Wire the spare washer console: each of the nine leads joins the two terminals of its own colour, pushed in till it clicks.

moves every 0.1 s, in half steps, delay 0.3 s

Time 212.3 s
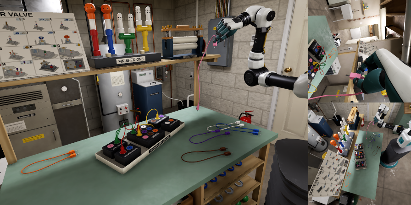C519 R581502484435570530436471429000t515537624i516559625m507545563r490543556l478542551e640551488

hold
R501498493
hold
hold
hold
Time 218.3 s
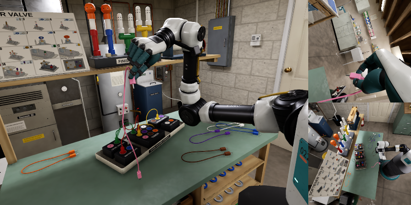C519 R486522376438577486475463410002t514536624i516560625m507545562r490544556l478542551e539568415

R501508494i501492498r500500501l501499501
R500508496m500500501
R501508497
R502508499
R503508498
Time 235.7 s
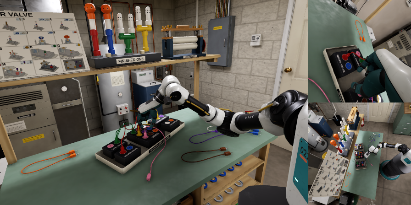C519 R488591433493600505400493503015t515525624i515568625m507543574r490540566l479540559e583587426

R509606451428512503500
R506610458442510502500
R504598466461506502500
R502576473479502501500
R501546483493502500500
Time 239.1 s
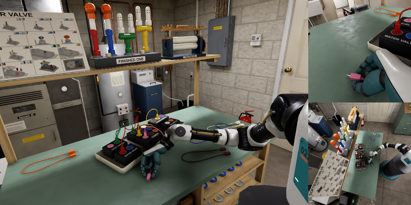C519 R489633403486571431402500520009t516530624i516564625m507543574r490540566l479540559e599603415

Rt499501500i500498500
Rt500508498i501493498
Rt500514496i502487496m500500497r500500497l500500498
Rt500513496i502488496
Rt499508498i501492498m500500497r500500497l501500497
Rt500510497i502491497m500500497r500500497
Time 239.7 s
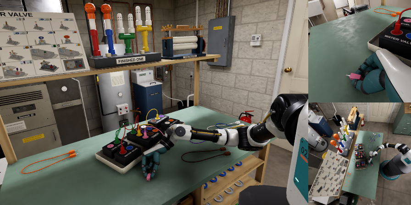C519 R489633403486571431402500520002t516534625i516558626m507543573r490540565l479540559e599603415

Rt499508498i501492498m500500497r500500497l500500498
Rt500510497i502491497m500500497r500500497l500500498
Rt500509498i501492498m500500497l500500498
R501496497t500511497i502490497m500500497r500501498l500501498
R501480497t500509497i501492497
R499460498503500501500i501491497m500501498l500501499
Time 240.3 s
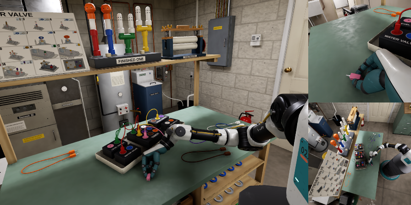C519 R489633403486571431402500520002t516534625i516558626m507544568r490540560l479540555e599603415

R492428503509504503500r500501499
R485404510517506508500t500509498
R475382516526510511500r500501499
R465370520535512513500
R459366524541514512500
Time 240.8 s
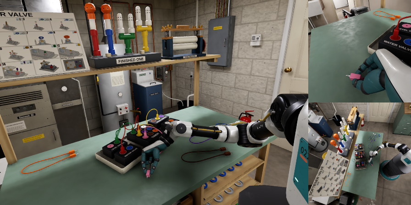C519 R488626404485572433402499521002t516534625i516558626m507545565r490541558l478541553e599599419

R454368528546514508500t500510497m500500501
R447376532548516505500t501511497i502489497m499500500l500500499
R441384534550516501500t501514496i502487496m500500499r499501499
R437400536552516495500t501515495i502485495l500501499
R436414537553514490500t501517494i502483493
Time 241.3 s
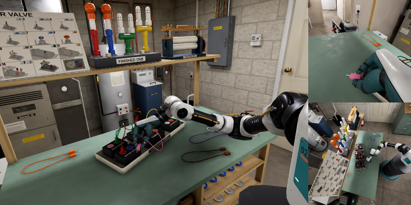C519 R480597411472587459405483528002t515534625i516559626m507545565r490542558l478541553e589595422

R430438538557512482500i503483494m500500499r500501499
R423462543560508475500
R418498546565504468500l500500499
R417528549567502464500
R417566549568498461500
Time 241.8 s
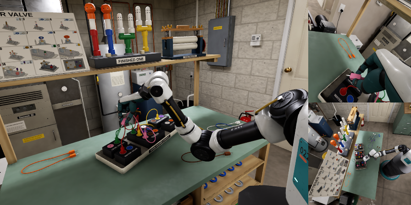C519 R464574423473596502408474530002t515535625i516558626m507545564r490543557l478542552e543598398

R422590545563494462500
R432608539555492464500
R447614532545492471500
R467606523530494480500
R485596517517494489500
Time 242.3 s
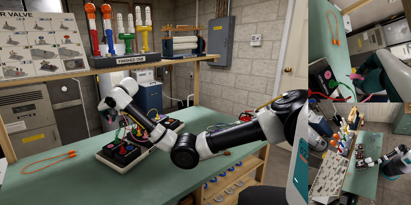C519 R444584438503583555402491520001t515535625i516558626m507545563r490543556l478542551e524588377

R496576512509496496500
R501558509t501512496i502487495
R502532503t500508498i501491497
Rm500500501l501500501
Rr500499501l501499501
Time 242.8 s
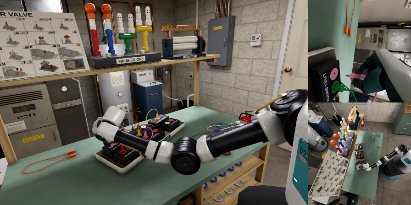C519 R438605444511571570401500516001t515535625i516558626m507545563r490543556l478542551e525591376

Rt501509497
hold
hold
hold
R503496498
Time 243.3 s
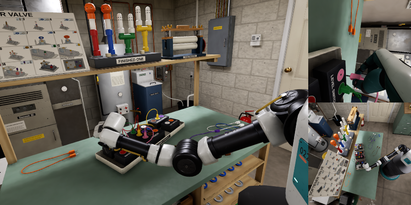C519 R438609445510570571401499515002t515534625i516558626m507545564r490542557l478541552e526593376

hold
hold
R502496496
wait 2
R506504494509500506500
R506512491515500512500
R506516491513500509500t501510498i502490497m500500501r500500501l500500501
R502508496t500509498i501491497
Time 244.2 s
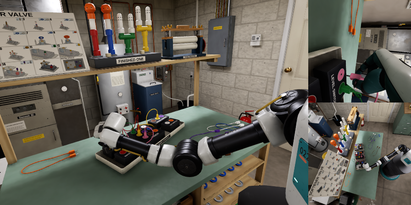C519 R438610445510570571401499515002t515534625i516558626m507545564r490542557l478541552e526593376

R502506499
R501506497
R503504498l501500500
R502504496
R503506498
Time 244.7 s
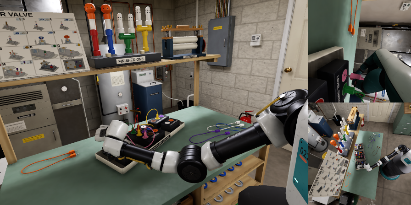C519 R438613444507565575401493515002t515534625i516558626m507545565r490542558l478541553e529598374

R502506496
Rt502510497i502490497
R503504498500500500500t502511497i502489497m500500499r500500499
Rt502513496i502487496l500501499
Rt502513496i502485495r500501498
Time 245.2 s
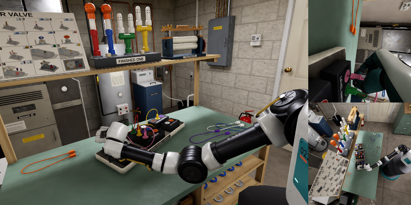C519 R438614444507565576401493515002t514534625i516558626m507545565r490542558l479541553e530598374

Rt503515495i503484494m500500499
Rt504524491i505475489
Rt505534483i507466481
Rt506535483i508465481
R504506500t506535483
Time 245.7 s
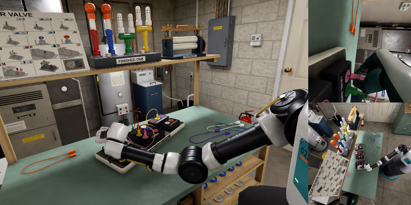C519 R438614444506565576401493515002t514535625i516558626m507545564r490543557l478542552e530599374

R504512500
R504516500
R506520501
R507520500
R509522499
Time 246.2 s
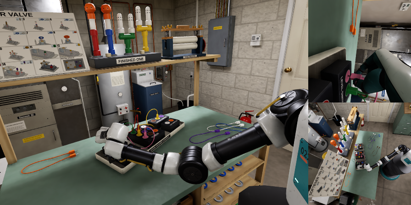C519 R438615444506565576401492515001t514536624i516558626m507545563r490543556l478542551e530599374

R509524499
R508528502
R510532501
R510534501t506534483l500500499
hold
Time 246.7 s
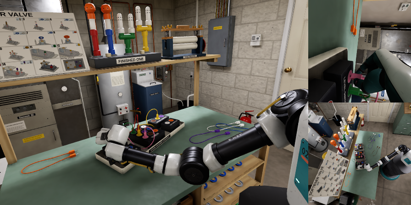C519 R439616444505564576401491514000t513536624i516558626m507545563r490543556l478542551e531600374

hold
hold
hold
R511524502
R514524503
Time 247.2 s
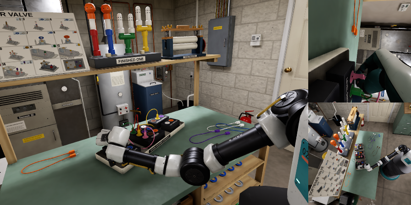C519 R439618444505564576401491514000t508538623i515559626m507545563r490543556l478542551e531600374

R514526503
R514526503
R514526503
hold
hold
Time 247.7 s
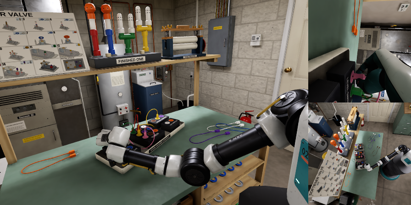C519 R439618443505564576401490514000t508539623i515560626m507545563r490543556l478542551e532601374

R508516502t506517494i504480492
R506506498t500499500i500499500
R503500498t500498500i500502500
R501494497t501495500i499503499
Rt503493501i499504499m500500502r500499502l500499501
R500486496t505492501i499503498m500499505r500500504l501498505
R500476500t506495501i500500499m500499504r500499505l500499504
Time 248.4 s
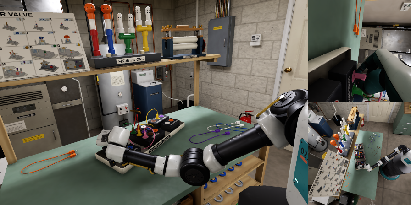C519 R439619444506565576401493515002t507537623i515563627m507545563r490543556l478542551e531601374

R498464508t504498501m500498505r500499503l501498504
R500466507m499498504r500497504l501499504
R502476503t501500500i500499500m499499504l501499504
Ri500499500r500499503
Rt501500500m500501502r500500502
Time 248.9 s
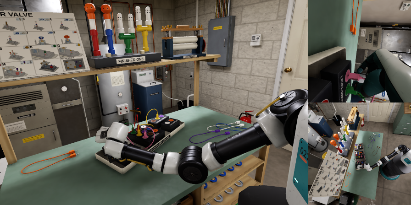C519 R438613445507565576401493515009t514529624i515565625m507542570r490541562l479539556e530598375

Rr500500502l500500501
Rm500501502
R501496497
Rt500504500i500496500
hold
Rt500504500i500496500
Rt500504500i500496500
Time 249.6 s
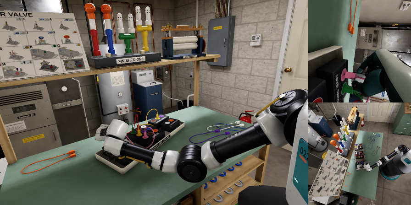C519 R438612445507565576401493515009t515530624i515564625m506543574r490540566l479539560e529598375

Rt500504500i500496500
Rt500504500i500495500
Rt500499500i500495500
Rt501504499i501496499
Rt501508497i501494497m500500498r500501498l500501498
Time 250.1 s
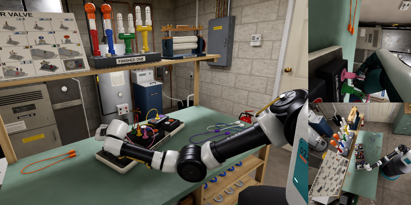C519 R438612445507565576401493515000t515535625i516558626m506543574r490540566l479539560e529598375

Rm500500497r500500497
Rt501508498i501493498m500500497r500500497l501500497
Rt501508498i501492498m500500497r500500497l501500498
Rm500500497r500500497l501500498
Rt502510497i502490497m500500497r500500497l500500498
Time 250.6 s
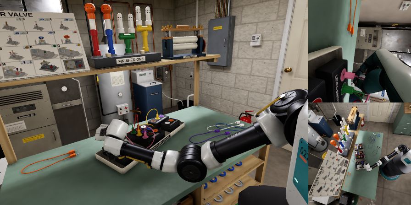C519 R438612445507565576401493515000t515538624i516556625m506543571r490540563l479540557e529598375

Rt502511496i502489496m500500497r500500497l500500498
Rt502513496i502488495m500500497l500501498
R503506498t502514496i502487495m500500497r500501498l500501498
R505512497t502515495i503486494m500501498
R506518498t502516494i503485494r499501499l500501499
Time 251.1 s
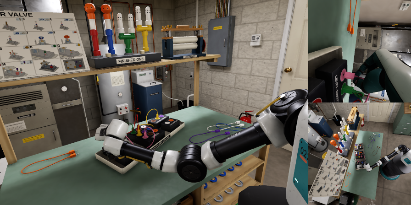C519 R438612445507565576401493515000t515538624i516555625m506544567r490540559l479540554e529598375

R506522498t503517494i503483493m500501499r499501499l500501499
R506528498t503517493i503482492
R506532498t503518493i503481492m500500499r500501499
R507538500
R509546496
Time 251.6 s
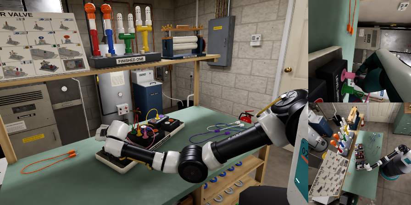C519 R438612445505564576401491514000t515540624i519556626m506545564r490541557l478541552e530598375

R511546498m500500499r500501499l500500499
Rt502517493i495485493
Rt502512496i494490496r500501500
Rt508505499i494496498m500500502r500500502l501499501
Rm500499504r500499503l501499503
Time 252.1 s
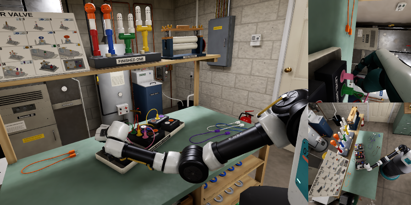C519 R438614444505565576402490514000t510540623i525553625m506545563r490542556l478542551e530598375

hold
R507508507i500494498m500499503r500499503l500499503
R505502504
R503496501
R503490498
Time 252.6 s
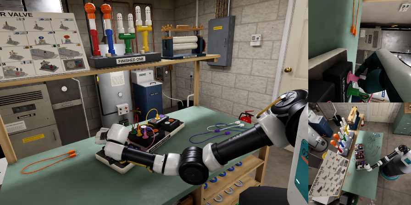C519 R438616443506565576401492514000t503540622i517555625m506544567r490542559l479540554e530599374

R503488498
R503492498
hold
hold
Rt506504499i500495498m500500502r500500501l501500501
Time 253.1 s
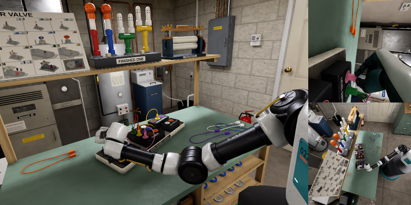C519 R438614443507565575401493515000t510540623i517555625m506543568r490541561l478540555e530599374

Rt505497500i499502499r500500502l501500502
Rt505489501i498511500m500500502l501499503
Rt503486502i498514501m500500502r500500502
Rt501488501i499512501m500500502r500500502l500500502
Rt500494500i500505500m500500502r500500502
Ri500501500m500500502
Rm500500502r500499501
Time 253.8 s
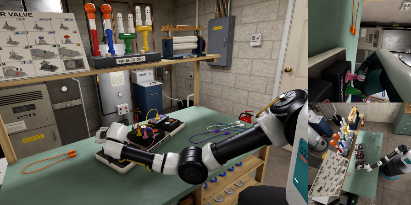C519 R438614443507565575401493515007t515531624i515563625m506543570r490541563l479539558e530599374

Rm500500502r500499501
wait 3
R502490492
R500482481
R500470467
R502458451
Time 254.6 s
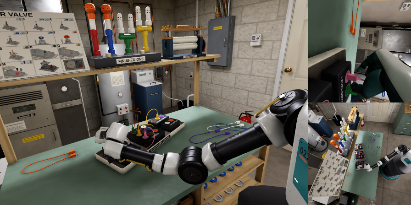C519 R438614443507565576401493515016t515525624i515568625m507543574r490540566l479539559e530599373

R518456443495496496500
R539464442487488491500
R568482454483478485500
R590498463481464481500
R605510470484450479500
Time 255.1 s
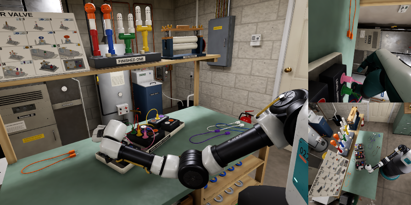C519 R439608435506566575401494514016t515525624i515568625m507543574r490540566l479539559e529600369

R606514472489438479500
R597512473497432481500
R586512475501428480500
R579510478505428482500
R572508482508430483500
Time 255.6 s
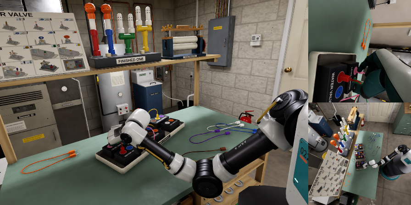C519 R459608425493575566402508481016t515525624i515568625m507543574r490540566l479539559e543612372

R563508483509436485500
R551506486507444486500
R534504490503460491500
R518500495501480494500
hold
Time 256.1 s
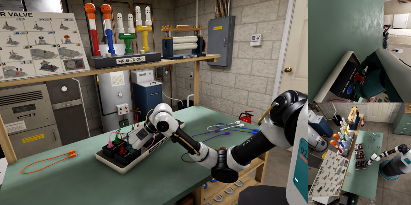C519 R477611420467574559431524432016t515525624i515568625m507543574r490540566l479539559e566616393

hold
hold
R502496499500500500500
hold
hold
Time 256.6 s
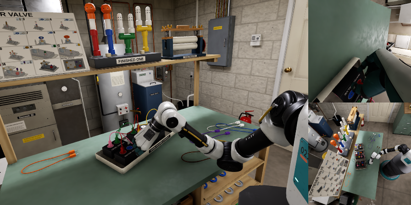C519 R481612419460574554445528421016t515525624i515568625m507543574r490540566l479539559e573613401

B498497499
B496493498
R502496499 B494488496
B492485494
B490481493
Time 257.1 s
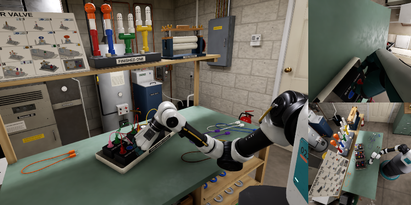C519 R481612419460574554445528421016t515525624i515568625m507543574r490540566l479539559e574613402

B487478492
B486474491
B484471490
B483468489
B480466488
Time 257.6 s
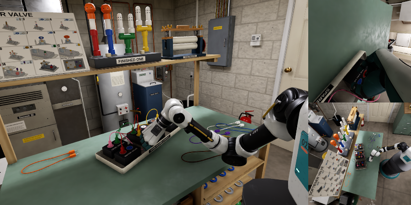C519 R490612429462574555443528422016t515525624i515568625m507543574r490540566l479539559e582613409

B479463487
B478461486
B477459485
B476458485
B476457485
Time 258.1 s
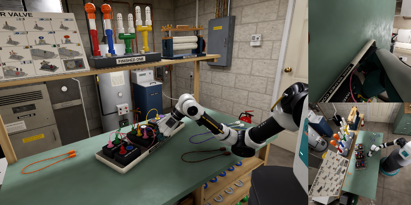C519 R510612449464574556440528425016t515525624i515568625m507543574r490540566l479539559e603613427

B476456484
B475456484
B475456485
B476457485
B476458485
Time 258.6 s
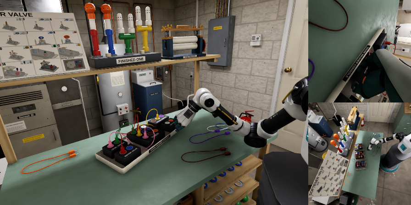C519 R536612472467574558436528429016t515525624i515568625m507543574r490540566l479539559e628613444

B476458485
B478460486
B479462486
B480464487
B481466488
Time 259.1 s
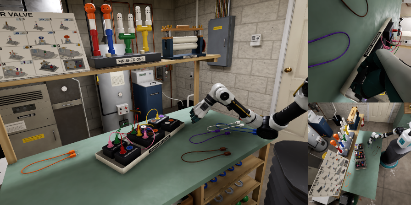C519 R560612491470574560432528432016t515525624i515568625m507543574r490540566l479539559e647613457

B483468489
B484472490
B486475491
B488479492
B490481493
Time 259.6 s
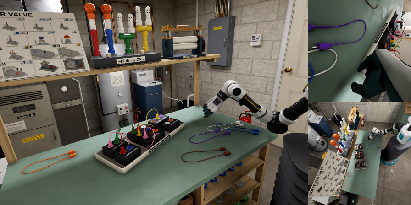C519 R583612508473574561429528435016t515525624i515568625m507543574r490540566l479539559e668613470

B492486495
B495490497
B497494498
hold
hold
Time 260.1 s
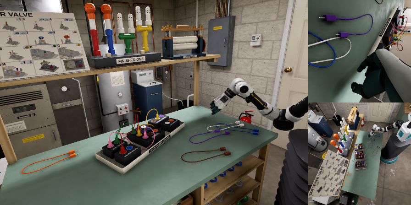C519 R597612517475574562427528437016t515525624i515568625m507543574r490540566l479539559e681613477

R503496497500498500500
R515496495500486494500
R534498493498470487500
R552498488495454479500
R566496485492444476500
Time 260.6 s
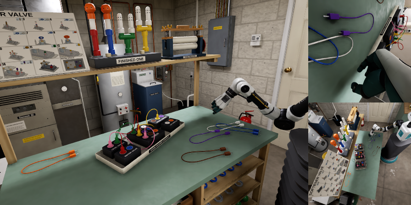C519 R598612518475574562428528437016t515525624i515568625m507543574r490540566l479539559e683613478

R573496483486438476500
R579496483481436480500
R583496481474438484500
R587496480468442487500
R588498481464448494500
